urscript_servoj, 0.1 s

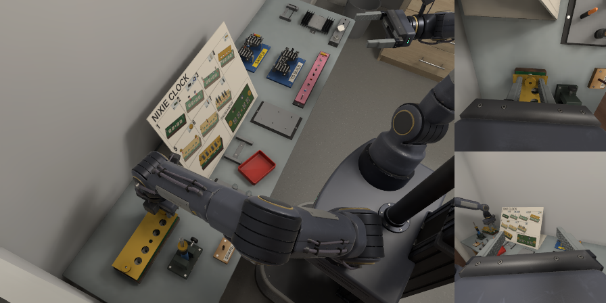R joints 41 -11 -20 125 68 89 52, 326 -315 1110, 76 64 -7, 64 -76 -5, 110. L joints 35 34 24 85 -37 63 -80, 495 390 864, 0 0 -100, -99 -14 0, 33. Torso joints 454. Camera 183 595 1759, 27 -44 -86, -80 -60 5
servoj([0.7171, -0.1988, -0.3565, 2.1863, 1.1830, 1.5542, 0.8990]) # right
rq_move(0) # right
servoj([0.6064, 0.5966, 0.4108, 1.4811, -0.6405, 1.0933, -1.4049]) # left
rq_move(178) # left
set_torso([0.454])

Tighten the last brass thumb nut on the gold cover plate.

servoj([0.5370, 0.5785, 0.3029, 1.4863, -0.5747, 1.0651, -0.9407]) # left
